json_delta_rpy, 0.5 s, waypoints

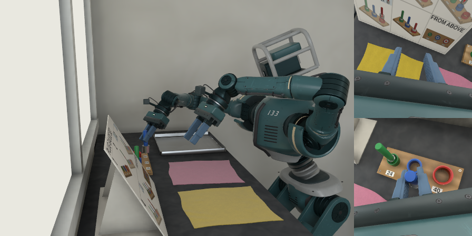R 566 -213 961, 63 24 -74, 35 -94 0, 17. L 513 204 1060, 64 0 -77, 0 -100 0, 46. Base. Camera 915 1256 1357, -31 -93 -20, -95 32 -1

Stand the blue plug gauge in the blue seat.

{"right": {"position": {"x": 45.3, "y": 15.2, "z": -9.0}, "rotation": {"roll": 0.0, "pitch": -0.1, "yaw": -0.1}, "grip": 0.00}, "left": {"position": {"x": -0.4, "y": 0.0, "z": 0.2}}, "base": {"forward": -0.3, "left": 0.2, "turn_left": 0.0}}
